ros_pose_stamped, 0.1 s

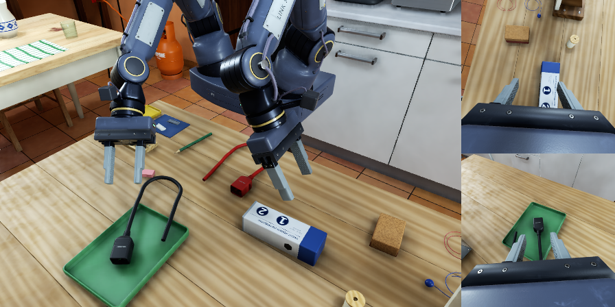R 690 133 124, 61 46 -65, 61 -79 0, 46. L 507 415 132, -3 50 -87, 100 7 0, 74. Camera 937 605 547, -62 -50 -60, -61 79 -2
right_pose: {position: {x: 0.6902, y: 0.1332, z: 0.1236}, orientation: {x: -0.860, y: -0.292, z: -0.398, w: 0.134}}
right_gripper: {position: 0.0462}
left_pose: {position: {x: 0.5067, y: 0.4146, z: 0.1325}, orientation: {x: -0.658, y: -0.707, z: -0.177, w: 0.189}}
left_gripper: {position: 0.0738}

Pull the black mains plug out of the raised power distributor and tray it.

finished: true
